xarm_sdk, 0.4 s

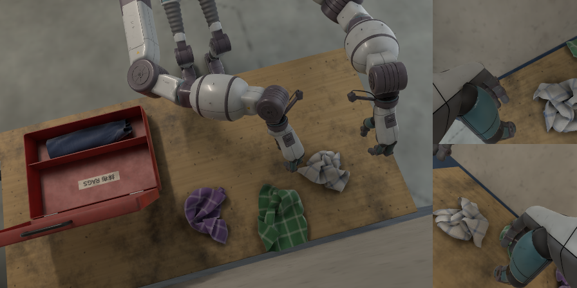R 944 96 929, -1 -1 -100, 99 16 -1, 40, tips 21 28 153, 30 88 154, 6 88 155. L 997 369 965, 1 0 -100, -100 -8 -1, 40, tips 22 -28 153, 30 -88 155, 6 -88 154. Base. Camera 1165 -187 2020, -29 6 -96, 30 95 -4
right.set_servo_cartesian([944.3, 96.0, 929.3, -179.5, 0.5, 99.2])
right.set_gripper_position(289)
right.move_thumb(21.3, 27.5, 153.2)
right.move_index(29.7, 88.3, 154.4)
right.move_middle(6.0, 88.4, 154.6)
left.set_servo_cartesian([997.0, 369.0, 964.8, -179.7, 0.2, -85.7])
left.set_gripper_position(285)
left.move_thumb(21.6, -27.8, 152.9)
left.move_index(29.6, -88.4, 154.7)
left.move_middle(5.9, -87.8, 154.2)
base.move(0.0, 0.0, 0.0)

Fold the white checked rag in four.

right.set_servo_cartesian([961.6, 113.7, 909.8, -179.9, 0.3, 90.3])
right.set_gripper_position(402)
right.move_thumb(21.3, 19.5, 153.2)
right.move_index(29.7, 96.3, 154.4)
right.move_middle(6.0, 96.4, 154.6)
left.set_servo_cartesian([997.0, 368.9, 964.7, -179.7, 0.1, -85.7])
left.move_thumb(21.8, -27.5, 152.9)
left.move_index(29.5, -88.8, 154.3)
left.move_middle(5.9, -88.0, 154.2)
base.move(0.1, 0.1, 0.0)
